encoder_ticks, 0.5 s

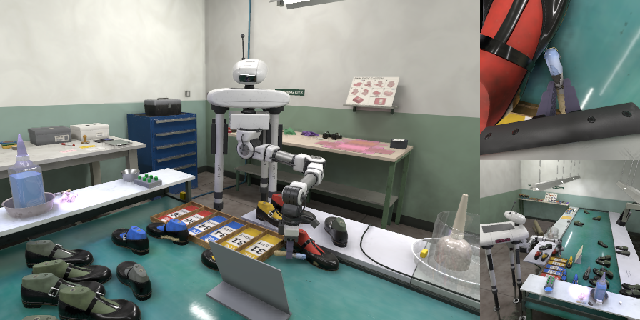R joints -55 84 93 90 97 85 -113, 797 93 728, 5 -1 -100, 98 -21 5, 14. Torso joints 528. Base. Camera 1774 -181 1326, -97 8 -24, 8 100 2
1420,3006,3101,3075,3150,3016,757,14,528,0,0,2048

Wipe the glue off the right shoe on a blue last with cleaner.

1499,3057,3073,2909,3087,3064,1179,0,528,0,0,2048
